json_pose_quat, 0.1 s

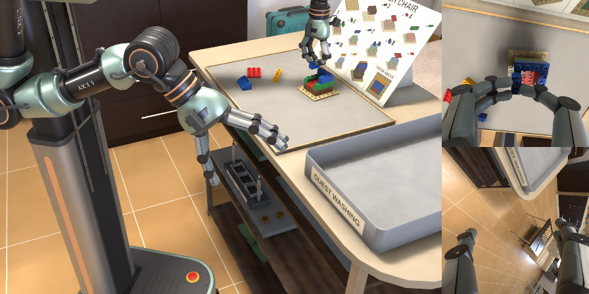R 419 -241 243, 63 -1 -77, 77 9 63, 126, tips 0 -75 146, 12 74 147, -12 74 147. L 480 474 98, 0 0 -100, 67 -74 0, 9, tips 0 15 130, 12 -12 131, -12 -12 131. Base. Camera 551 -833 712, -23 78 -59, 96 26 -3
{"right": {"position": [0.419, -0.241, 0.243], "rotation": [0.250, 0.637, 0.694, 0.225], "gripper": 0.126, "thumb": [0.000, -0.075, 0.146], "index": [0.012, 0.074, 0.147], "middle": [-0.012, 0.074, 0.147]}, "left": {"position": [0.480, 0.474, 0.098], "rotation": [0.001, 0.933, 0.361, -0.001], "gripper": 0.009, "thumb": [0.000, 0.015, 0.130], "index": [0.012, -0.012, 0.131], "middle": [-0.012, -0.012, 0.131]}, "base": [0.000, 0.000, 0.000]}

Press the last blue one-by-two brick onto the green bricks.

{"right": {"position": [0.418, -0.241, 0.243]}, "left": {"position": [0.480, 0.473, 0.099], "gripper": 0.000, "thumb": [0.000, 0.008, 0.126], "index": [0.012, -0.007, 0.128], "middle": [-0.012, -0.007, 0.128]}}
